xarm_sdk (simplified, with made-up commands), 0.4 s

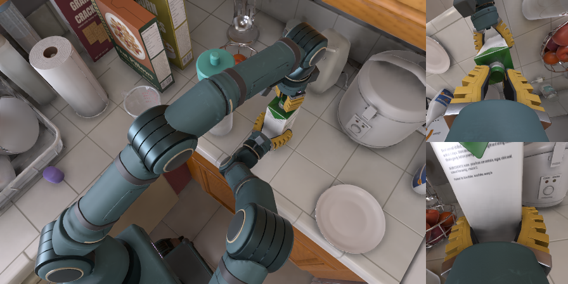R 684 136 1050, 99 13 0, 13 -99 0, 63. L 694 138 1189, 0 0 -100, 36 93 0, 21. Camera 310 -79 1845, 22 34 -91, 77 -63 -5
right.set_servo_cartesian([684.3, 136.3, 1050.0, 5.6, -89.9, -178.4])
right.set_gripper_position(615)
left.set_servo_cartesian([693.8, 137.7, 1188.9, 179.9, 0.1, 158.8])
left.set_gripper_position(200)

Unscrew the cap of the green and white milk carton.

right.set_servo_cartesian([683.7, 136.4, 1050.0, 7.1, -89.9, -179.9])
right.set_gripper_position(519)
left.set_servo_cartesian([693.0, 137.7, 1192.9, 180.0, 0.0, 160.2])
left.set_gripper_position(75)
